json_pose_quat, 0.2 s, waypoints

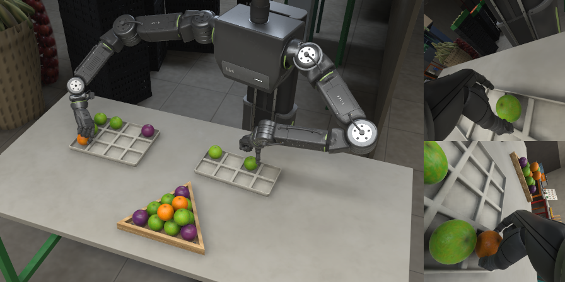R 486 -494 38, 30 -17 -94, 20 97 -11, 31, tips 13 8 105, 13 67 105, 5 37 55, -8 33 50, -18 33 45. L 236 110 73, 0 0 -100, 51 86 0, 47, tips 13 1 105, 12 -80 105, 5 -37 62, -8 -33 55, -18 -33 50. Base. Camera 1379 689 1191, -64 -42 -64, -56 83 1
{"right": {"position": [0.486, -0.494, 0.038], "rotation": [0.157, 0.093, 0.981, -0.070], "gripper": 0.031, "thumb": [0.013, 0.008, 0.105], "index": [0.013, 0.067, 0.105], "middle": [0.005, 0.037, 0.055], "ring": [-0.008, 0.033, 0.050], "little": [-0.018, 0.033, 0.045]}, "left": {"position": [0.236, 0.110, 0.073], "rotation": [0.002, 0.264, 0.965, -0.001], "gripper": 0.047, "thumb": [0.013, 0.001, 0.105], "index": [0.012, -0.080, 0.105], "middle": [0.005, -0.037, 0.062], "ring": [-0.008, -0.033, 0.055], "little": [-0.018, -0.033, 0.050]}, "base": [0.000, 0.000, 0.000]}

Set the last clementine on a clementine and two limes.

{"right": {"position": [0.489, -0.478, 0.068], "rotation": [0.154, 0.114, 0.979, -0.064], "gripper": 0.016, "thumb": [0.013, 0.020, 0.104], "index": [0.014, 0.055, 0.104], "middle": [0.005, 0.037, 0.053], "ring": [-0.008, 0.034, 0.048], "little": [-0.018, 0.034, 0.044]}, "left": {"rotation": [0.002, 0.264, 0.965, -0.002], "thumb": [0.012, 0.002, 0.105]}}
